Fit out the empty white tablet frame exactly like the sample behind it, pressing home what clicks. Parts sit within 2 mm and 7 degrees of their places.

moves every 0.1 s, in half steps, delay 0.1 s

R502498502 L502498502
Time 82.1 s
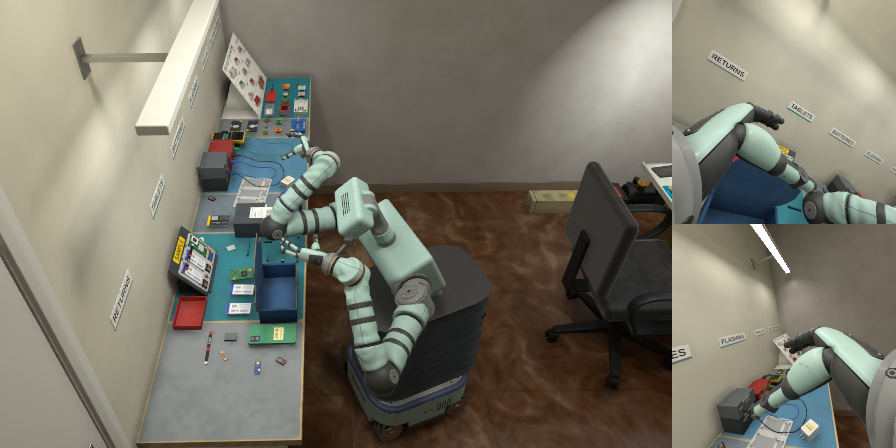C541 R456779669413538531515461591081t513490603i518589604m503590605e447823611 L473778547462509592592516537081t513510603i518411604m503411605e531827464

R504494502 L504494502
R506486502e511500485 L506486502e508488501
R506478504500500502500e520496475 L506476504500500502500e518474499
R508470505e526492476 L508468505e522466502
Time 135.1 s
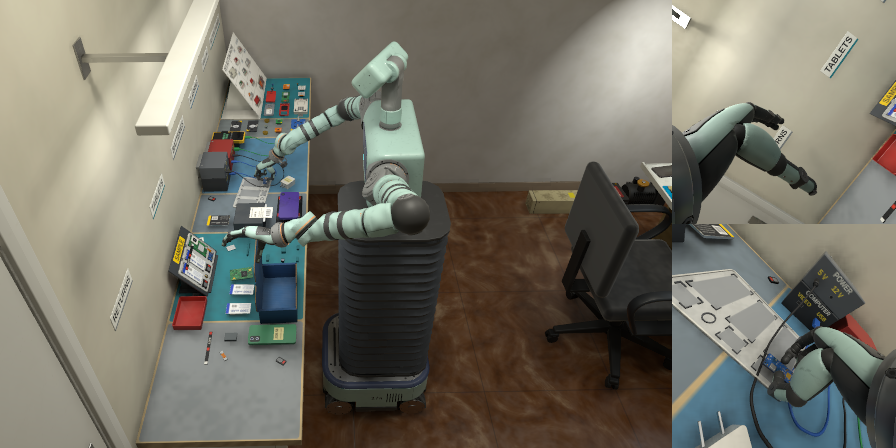C541 R425859723500600494400500507007t514525591i515551592m506538553e513784742 L437764520444582494582555484081t513510603i518411604m503411605e543709494

R502498499
hold
hold
R505500497492502502500
R509502495486504503500
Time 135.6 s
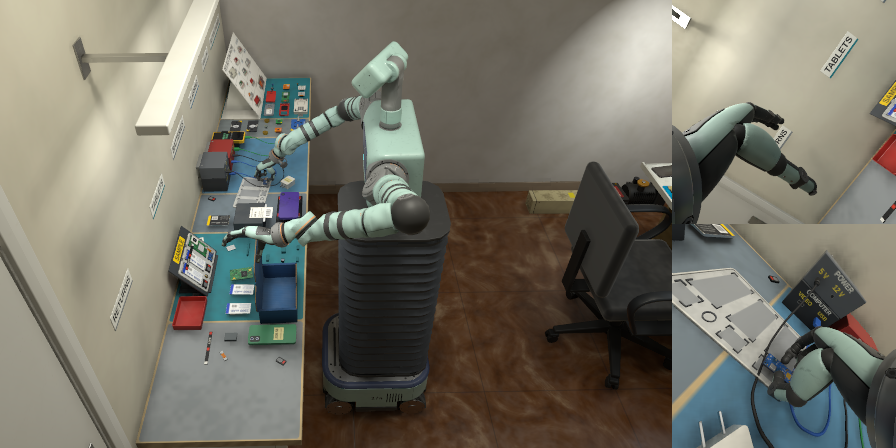C541 R425860723499600492400500507007t514525591i515551592m506538553e513785742 L437764520444582494582555484081t513510603i518411604m503411605e543709494

R508502498489504501500
R504502500
R502502499
R500502500
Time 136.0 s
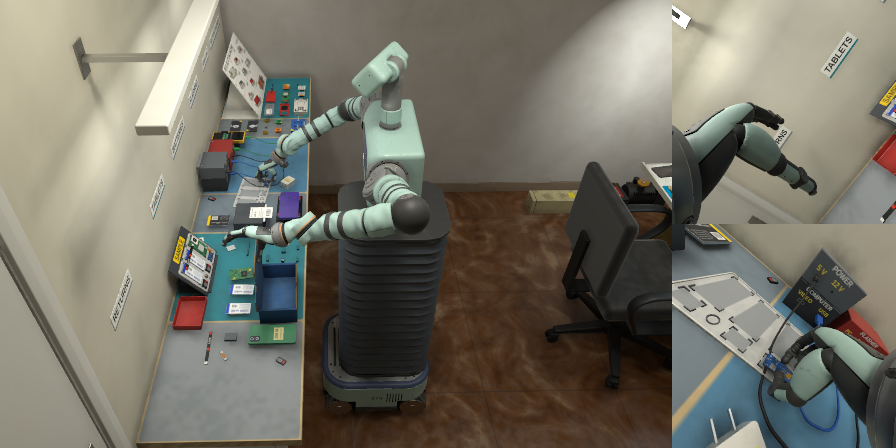C541 R426861722499599487400500509007t514525591i515551592m506538553e514785742 L437764520444582494582555484081t513510603i518411604m503411605e543709494

hold
hold
hold
R502496499500504500500
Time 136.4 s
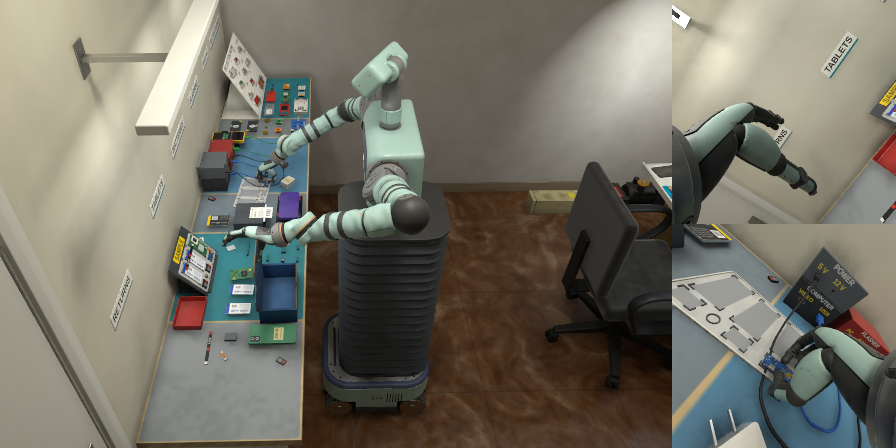C541 R426861722499599487400500509007t514525591i515551592m506538553e514785741 L437764520444582494582555484081t513510603i518411604m503411605e543709494

R501498497500508500500
hold
hold
R503498501
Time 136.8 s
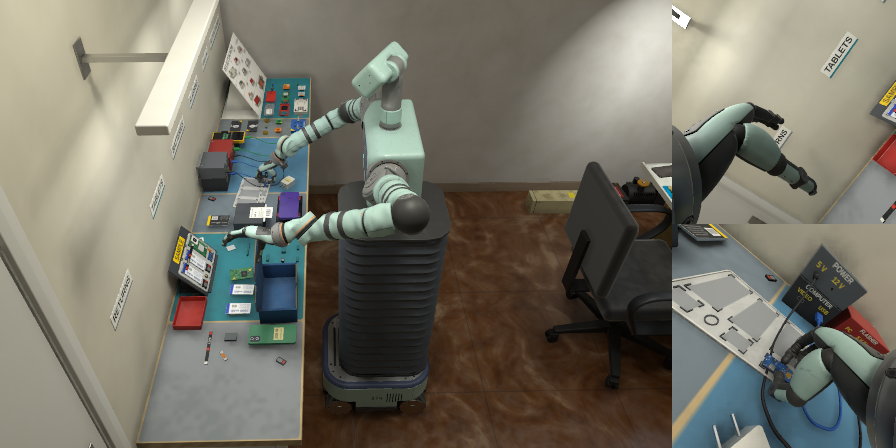C541 R426862722498599487401500513007t514525591i515551592m506538553e514786741 L437764520444582494582555484081t513510603i518411604m503411605e543709494

hold
hold
R502498499t501503499i501496498
R500500500t500501500i500499500
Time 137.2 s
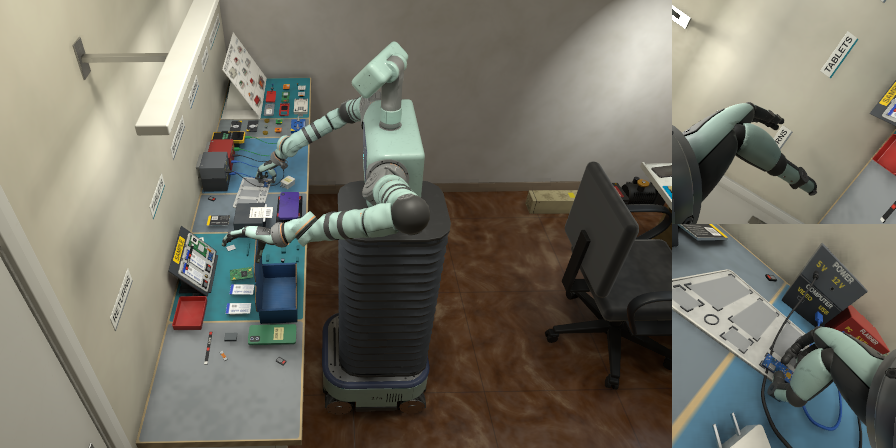C541 R426862722498599487401500513007t514525591i515551592m506538553e514786741 L437764520444582494582555484081t513510603i518411604m503411605e543709494

Rt500499500i500501500
Rt500498500i500502500
R503498501t500497500i500503500
R503496501
R502492499i499502500
